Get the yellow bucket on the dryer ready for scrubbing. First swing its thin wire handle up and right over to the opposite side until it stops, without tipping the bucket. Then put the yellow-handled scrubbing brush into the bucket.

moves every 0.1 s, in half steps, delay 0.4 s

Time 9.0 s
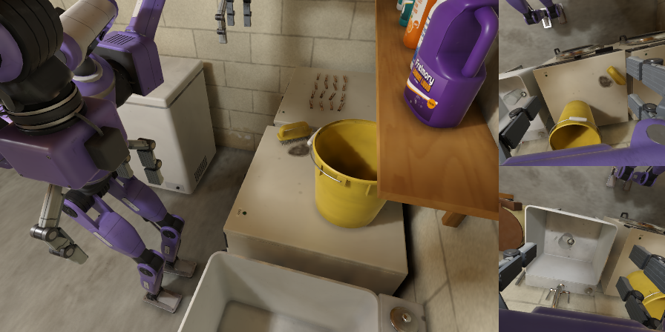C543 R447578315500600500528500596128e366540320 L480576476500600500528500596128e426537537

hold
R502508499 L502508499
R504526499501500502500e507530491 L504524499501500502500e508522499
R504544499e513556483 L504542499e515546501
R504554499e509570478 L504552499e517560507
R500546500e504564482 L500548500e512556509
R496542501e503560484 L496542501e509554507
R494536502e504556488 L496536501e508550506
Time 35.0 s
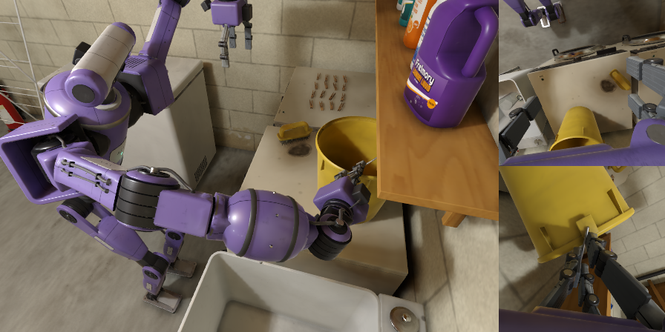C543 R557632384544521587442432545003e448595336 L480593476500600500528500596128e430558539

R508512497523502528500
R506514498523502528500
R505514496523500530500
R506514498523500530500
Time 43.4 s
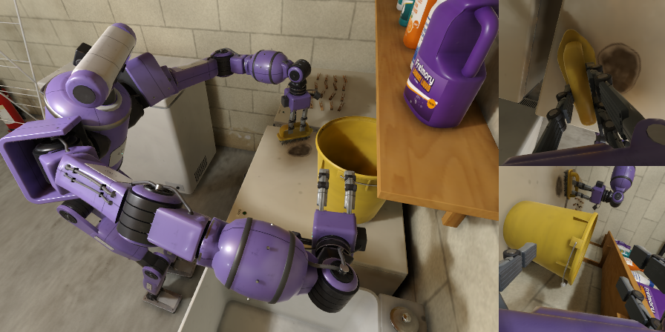C543 R541632366524522595497403523128e448602333 L536683506500600500529500404025e462630546

L500478500
L499452498
L503426490495500498500
L505412477488498496500
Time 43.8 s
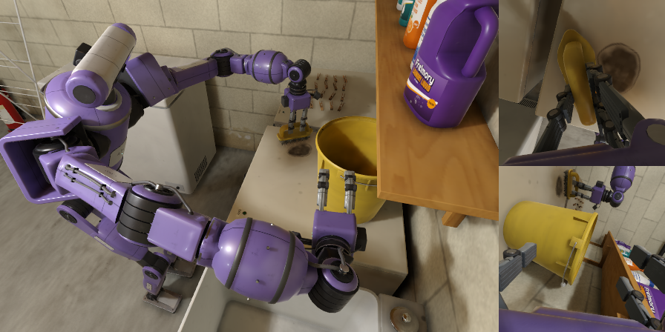C543 R541632366524522595497403523128e448602333 L536683506500600500529500404024e462630546

L509406461477496495500
L513412447470496494500
L517418439469494492500
L517418439471492491500e511486490
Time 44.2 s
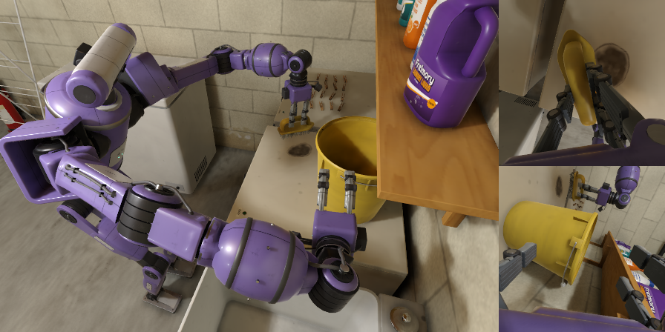C543 R542632366524522595497403523128e448602333 L537672505502600497529497404024e462626546

L515426446474494492500
L513440457479494495500
L507468476489496498500
hold
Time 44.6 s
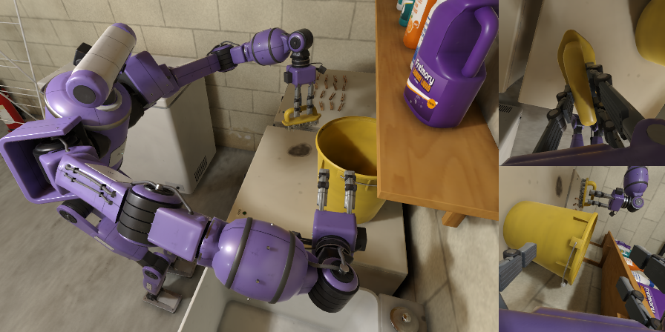C543 R542632366524522595497403523128e448602333 L539653493507597477532476408024e465623544

L499500498
L500500500
L501496497499500498500
L505478485493498498500
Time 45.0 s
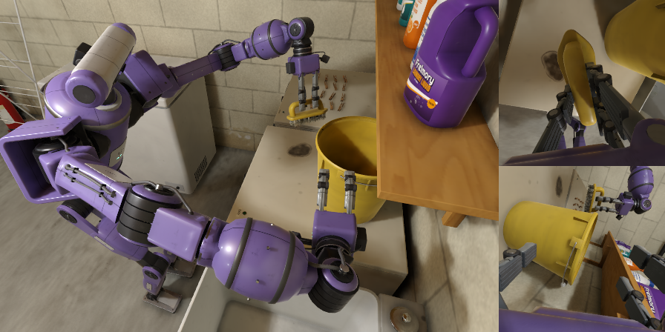C543 R542632366524522595497403523128e448602333 L542642486511593466534464413024e467621542

L510458469488496496500
L515438452485494495500
L517426441483492493500
L522422435482490491500
L523424434482488491500
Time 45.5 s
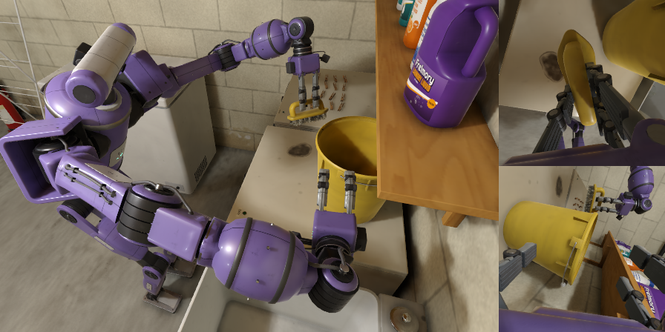C543 R541632366524522595497403523128e448602333 L542641484512592464534462414024e467621541

L525428432487488492500
L527434427488488491500
L531448419491488493500
L536468415494488494500
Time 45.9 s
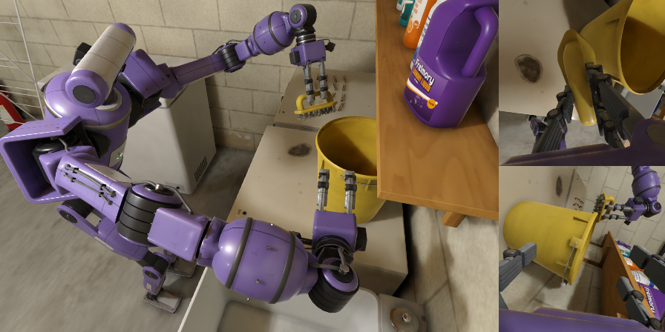C543 R542632366524522595497403523128e448602333 L546626472519587454537450422024e473619535

L538498415499486498500
L537530419503486503500
L533560431507486508500
L527578444510486511500
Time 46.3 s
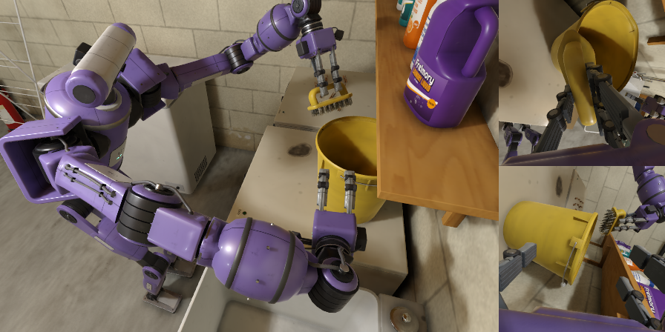C543 R541632366524522595497403523128e448602333 L552612456528581449541442430024e481616523

L522588454515488512500
L518592460517490513500
L517594464517494513500
L518594468519496512500
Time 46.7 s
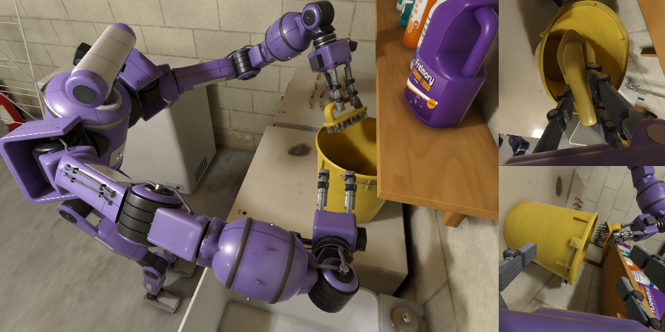C543 R542632366524522595497403523128e448602333 L560617439531583454550445433024e488616509

L519596476521498512500e510508444
L519596483521500512500
L518596490520502510500
L513596493520504508500
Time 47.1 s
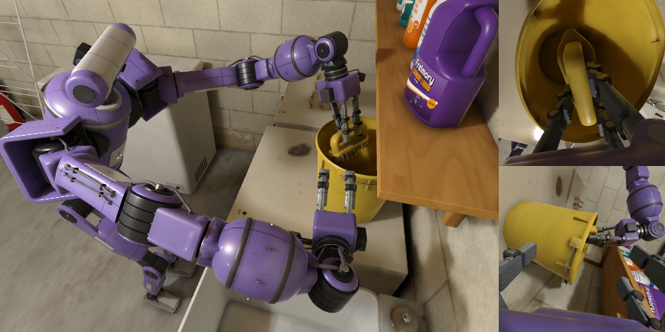C543 R541632366524522595497403523128e448602333 L564637430525591467559459431024e491620497

L508584499517506505500
L504570505514506504500
L500554506511506502500
L497542503510504503500
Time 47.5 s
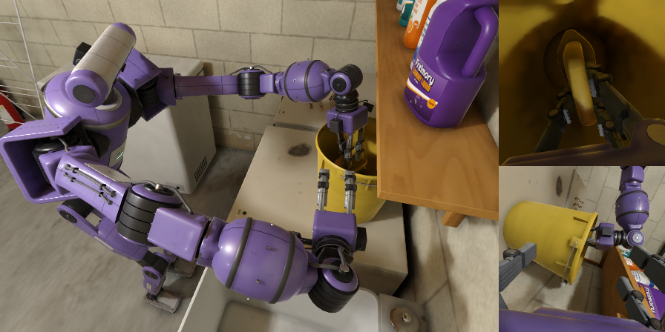C543 R542632366524522595497403523128e448602333 L569658425516597482563476426024e493622483

L499532503507502502500
L499526503505502502500
L499514503503502501500
hold
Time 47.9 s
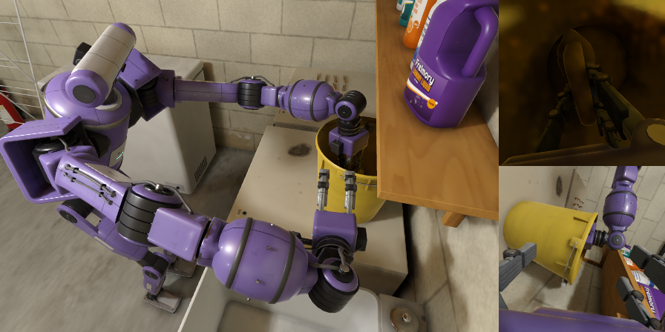C543 R542632366524522595497403523128e448602333 L570674426512599492560487421024e493626476

hold
hold
hold
L501502502500500500524
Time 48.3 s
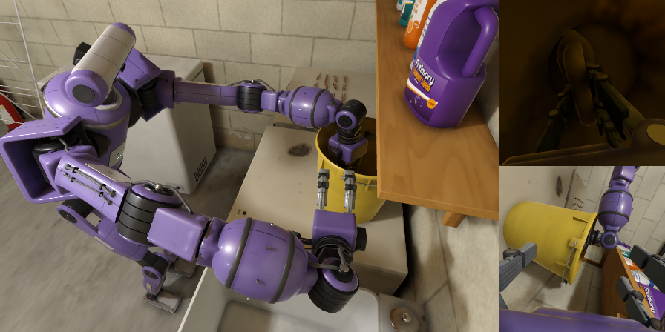C543 R541632366524522595497403523128e448602333 L569679426510599496559490420024e492628474

hold
hold
hold
L500502500
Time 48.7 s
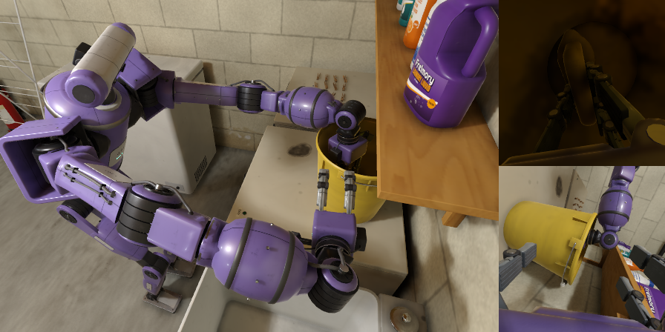C543 R541632366524522595497403523128e448602333 L569679426510599496559491420024e492628474

hold
L500500500
L501482497497496499500
L502460495495492493500
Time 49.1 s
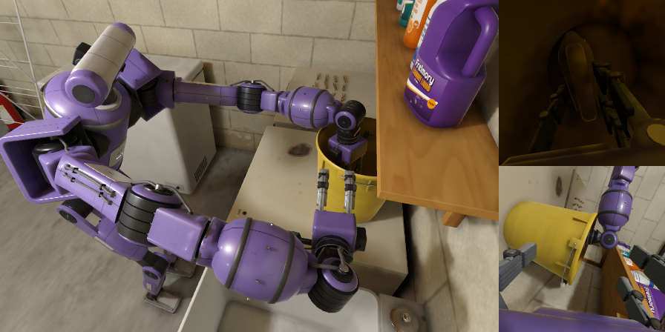C543 R541632366524522595497403523128e448602333 L569679426510599496559490419049e492628474

L504430492492488488500
L503410490489484487500
L497398491486482486500
L491400493486482484500e501470544
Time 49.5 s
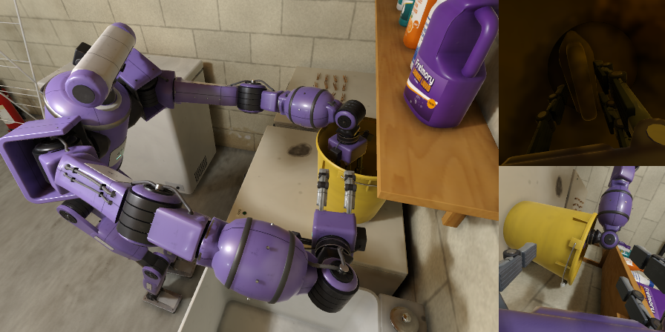C543 R541632366524522595497403523128e448602333 L569678426511599495560490420049e492628474

L483404500488484483500
L479404505490488482500
L476404511492492484500
L474406518494494489540
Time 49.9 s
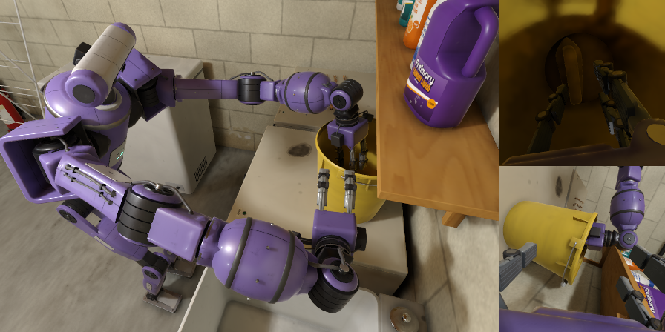C543 R541632366524522595497403523128e448602333 L570660424522597489566477429049e493623481

L470410528496498495540
L467416537497500499540
L461424546498500501540
L454430550500500500540e485460548
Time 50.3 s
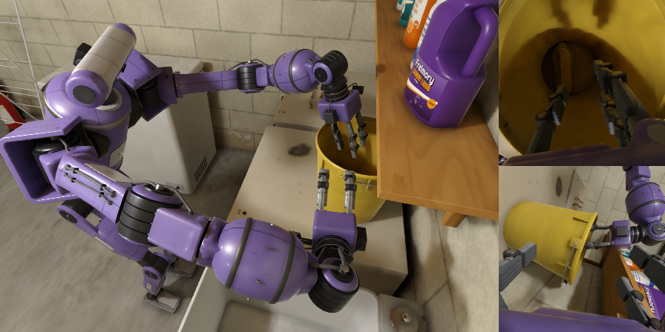C543 R541632366524522595497403523128e448602333 L565639425536592485569463438049e492618491

L450436556501500502540e476442564
L446440557501500504540e468440564
L454452550e472452552
L468466535e477466538
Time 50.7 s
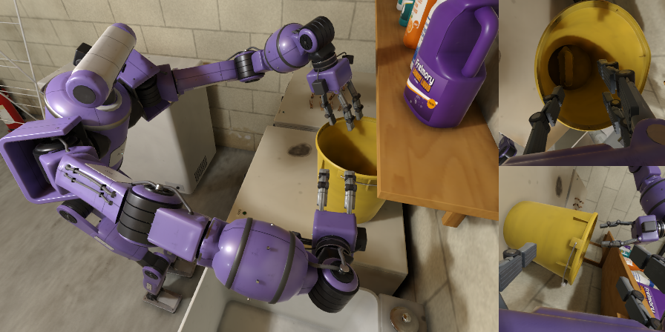C543 R541632366524522595497403523128e448602333 L558620433539590483569459440069e490611499

L485486518e488482519
L496496506e496492506
L500502500
hold
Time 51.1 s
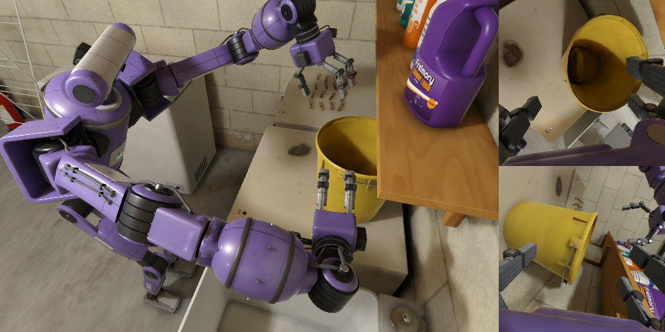C543 R541632366524522595497403523128e448603333 L546606445539591484569460440128e484598514

hold
L500500500
hold
hold
